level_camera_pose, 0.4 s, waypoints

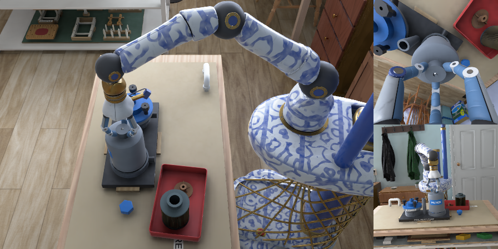R -195 856 659, -1 100 -1, -3 -1 -100, 34, tips 0 -25 146, 20 13 146, -22 13 146. Base. Camera 1874, 0 78 62, 100 0 0
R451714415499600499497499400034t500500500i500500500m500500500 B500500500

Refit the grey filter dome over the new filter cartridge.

R451715415499600499497499400019t500522489i471487483m530482481
